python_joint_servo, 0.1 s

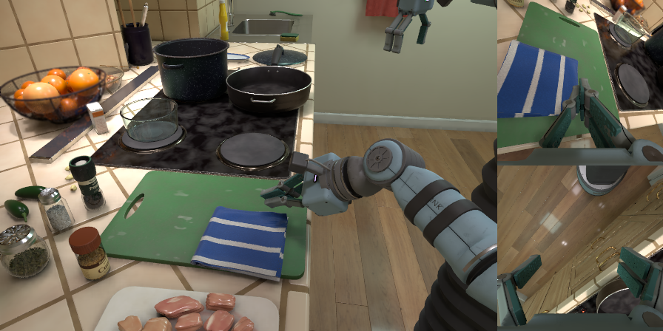R joints 70 0 45 0 -115 0, 553 -212 1126, 0 0 -100, 0 100 0, 120. L joints -20 35 121 -1 -55 -101, 392 382 985, 75 25 -61, 58 -69 44, 0. Torso joints 489. Camera 23 690 1376, 69 -47 -55, -58 -82 -2
right.servo_j([1.216, -0.001, 0.792, -0.001, -2.008, 0.000])
right.gripper.move(0.120)
left.servo_j([-0.346, 0.618, 2.117, -0.025, -0.962, -1.766])
left.gripper.move(0.000)
torso.move(0.489)

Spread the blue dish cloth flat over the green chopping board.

right.servo_j([1.214, -0.001, 0.796, -0.001, -2.010, 0.000])
left.servo_j([-0.346, 0.624, 2.123, -0.028, -0.965, -1.765])
